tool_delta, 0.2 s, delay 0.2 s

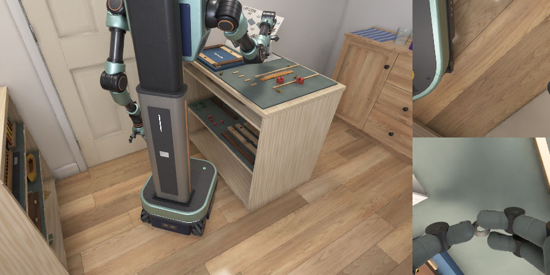R 354 604 1554, 0 100 0, 11 0 -99, 6, tips 0 -15 130, 12 5 129, -12 13 130. L -415 1051 1249, -6 100 1, -96 -6 29, 126, tips 0 75 145, 12 -74 147, -12 -74 147. Base. Camera 1480, 0 62 78, 100 0 0

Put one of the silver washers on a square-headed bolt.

R427430500501500486494t500504498i500501500m500495498 L500500500500500500500
